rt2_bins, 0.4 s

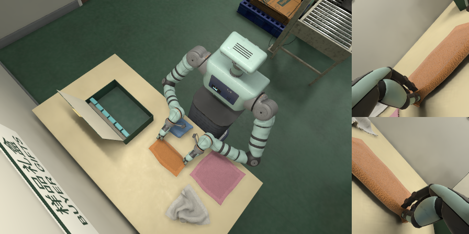R 476 -109 27, 25 -1 -97, 97 -2 25, 0, tips 15 35 103, 23 46 105, 4 46 104. L 477 103 27, 25 -1 -97, -97 2 -25, 0, tips 16 -35 104, 20 -48 106, 3 -41 103. Base. Camera 767 166 1257, -34 -23 -91, -69 72 7

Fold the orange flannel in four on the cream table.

0 125 128 126 129 126 128 255 128 128 128 128 128 128 128 128 128 125 128 126 128 128 128 255 128 128 128 128 128 128 128 128 128 128 128 128
